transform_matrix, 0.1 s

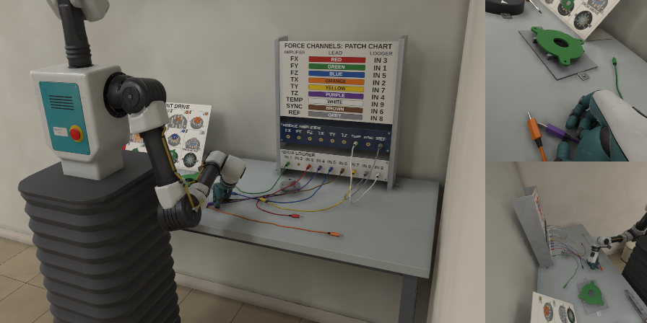R 336 -196 -5, -14 22 -96, 84 55 0, 10, tips 18 29 106, 18 64 108, 7 44 74, -10 40 66, -22 39 60. Base. Camera -933 -920 736, 84 40 -36, 41 -91 -5
matrix: -0.527 0.838 -0.144 0.336 0.808 0.546 0.221 -0.196 0.263 0.000 -0.965 -0.005; gripper: 0.010; thumb: 0.018 0.029 0.106; index: 0.018 0.064 0.108; middle: 0.007 0.044 0.074; ring: -0.010 0.040 0.066; little: -0.022 0.039 0.060
base: 0.000 0.000 0.000

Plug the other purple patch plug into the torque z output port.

matrix: -0.526 0.838 -0.144 0.336 0.808 0.546 0.221 -0.196 0.264 0.000 -0.965 -0.006; gripper: 0.005; thumb: 0.018 0.034 0.106; index: 0.018 0.059 0.108; little: -0.021 0.039 0.060
